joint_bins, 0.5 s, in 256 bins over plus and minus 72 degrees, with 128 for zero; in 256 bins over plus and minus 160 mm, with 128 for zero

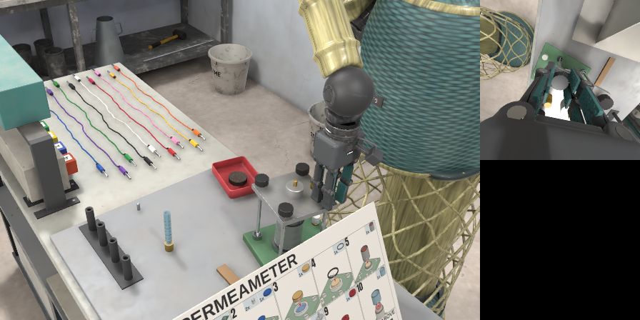R joints 139 -4 57 113 -45 -49 164, 499 212 211, 0 0 -100, 99 15 0, 26. Torso joints 618. Base. Camera 1047 772 840, -41 -69 -59, -87 49 4

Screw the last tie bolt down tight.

119 134 136 128 114 119 83 94 128 128 128 128
